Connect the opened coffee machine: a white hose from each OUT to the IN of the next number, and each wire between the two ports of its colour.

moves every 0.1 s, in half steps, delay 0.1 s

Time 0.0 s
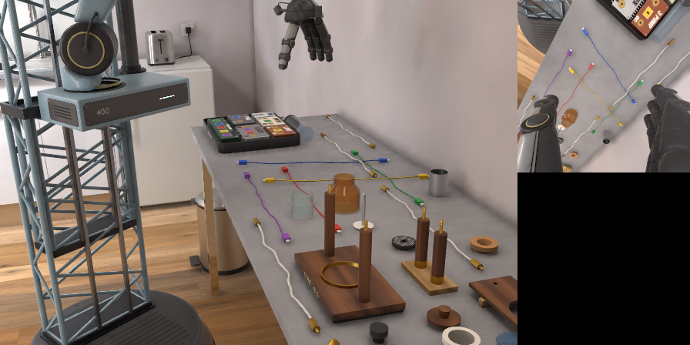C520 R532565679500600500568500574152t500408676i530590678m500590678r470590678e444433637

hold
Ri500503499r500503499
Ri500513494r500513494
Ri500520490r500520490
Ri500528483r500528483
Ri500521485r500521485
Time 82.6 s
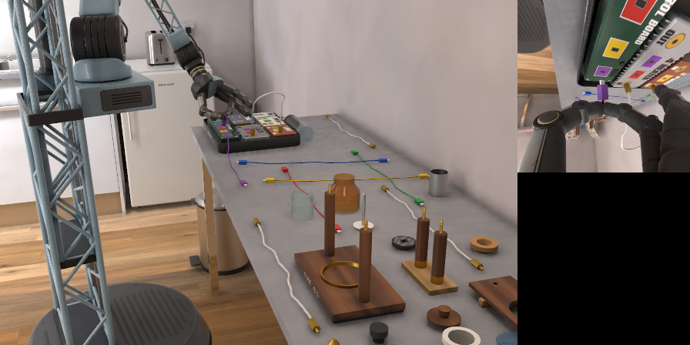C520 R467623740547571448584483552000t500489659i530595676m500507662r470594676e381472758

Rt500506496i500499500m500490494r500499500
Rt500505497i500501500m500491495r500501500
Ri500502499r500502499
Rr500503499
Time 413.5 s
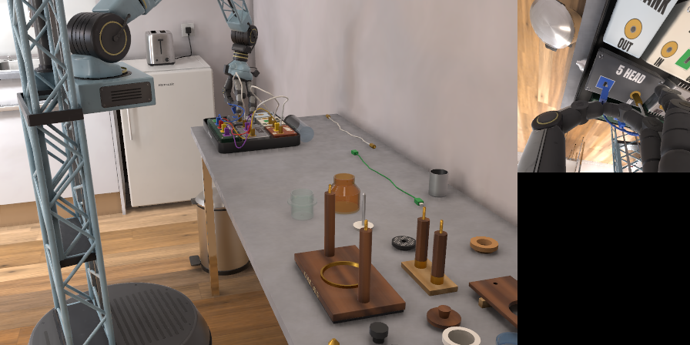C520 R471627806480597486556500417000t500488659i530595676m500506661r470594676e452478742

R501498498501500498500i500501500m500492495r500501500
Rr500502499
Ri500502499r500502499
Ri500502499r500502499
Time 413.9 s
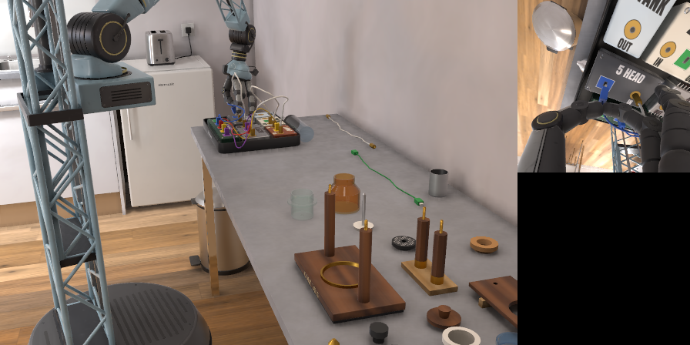C520 R471627805481597487556500417000t500488659i530595676m500506661r470595676e451476741

hold
R498502499
R496504498
R494508499
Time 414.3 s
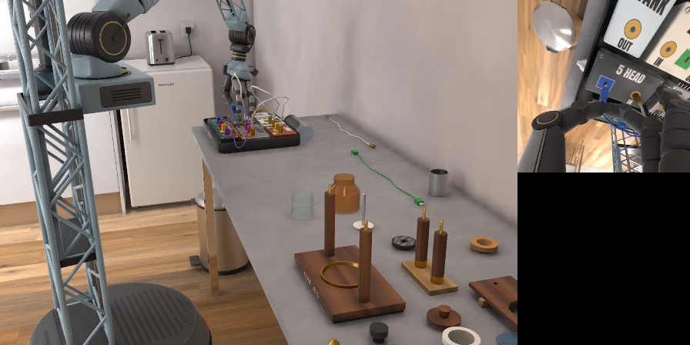C520 R470628805481597487556500417000t500488659i530597675m500506661r470597675e451476741

R497508501
R500506500
R503504499
R503504499
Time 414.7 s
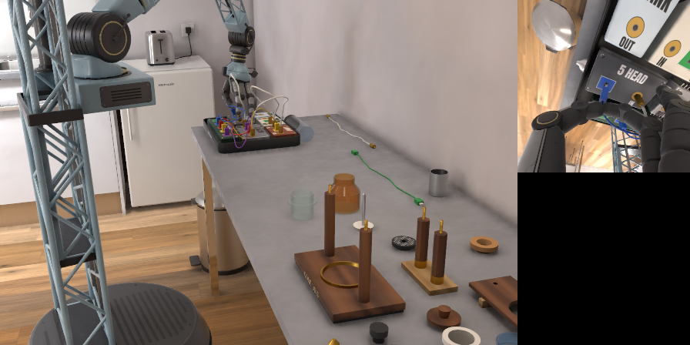C520 R470629805481597487556500417000t500488659i530597675m500506661r470597675e451477742

R502504501
R502504501
hold
R500502500
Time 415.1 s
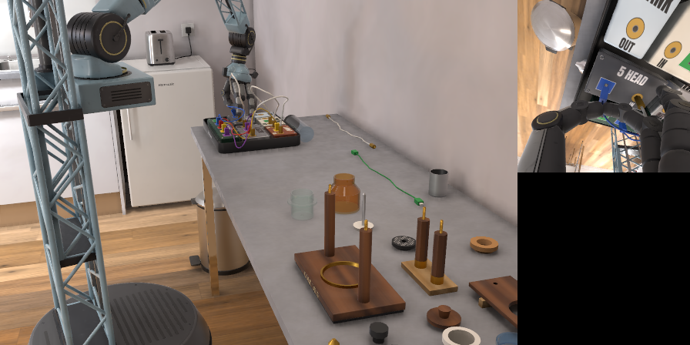C520 R470630805481597487556500417000t500488659i530597675m500506661r470597675e452478742

hold
hold
hold
hold
R503502499
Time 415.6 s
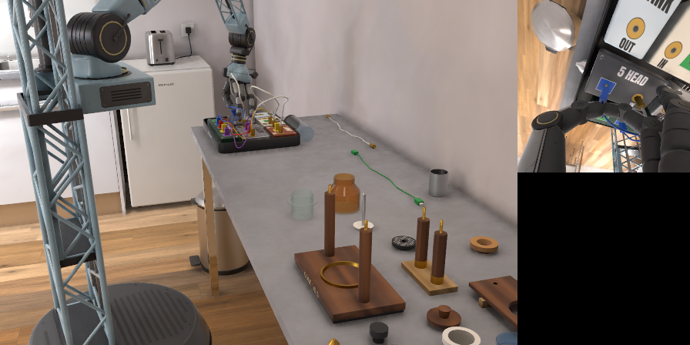C520 R470630806481597487556500417000t500488659i530597675m500506661r470597675e452478742

hold
R504502500498500504500
R504500502496500509500
R508498502490500515500
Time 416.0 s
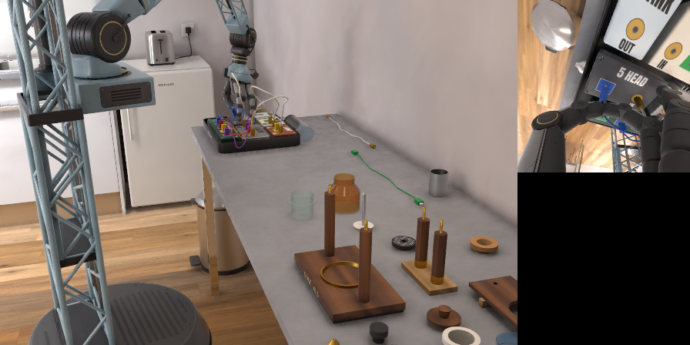C520 R471630806480597486557500418000t500488659i530597675m500506661r470597675e452478742

R512498503487500523500t500506497i500499500m500490495r500499500e541552502
R513498504485500526500t500505497m500492495r500499501e544564505
R513502502483500525500m500490494r500498501e540570508
R512502503484500524500t500506496i500499501m500489493
